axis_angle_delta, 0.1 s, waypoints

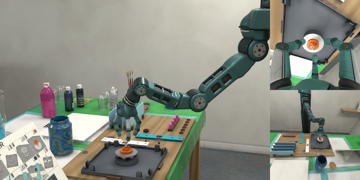R 588 268 140, 0 0 -100, -100 8 0, 63, tips 0 -40 152, 35 20 152, -35 20 152. Base. Camera 5 1700 753, 34 -90 -25, -94 -35 -3

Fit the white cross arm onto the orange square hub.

position: 0.3 -6.2 0.0; rotation: -0.01 0.01 -1.00 32.0; gripper: 6.3; thumb: 0.0 0.0 0.0; index: 0.0 0.0 0.0; middle: 0.0 0.0 0.0
base: 0.0 0.0 0.0
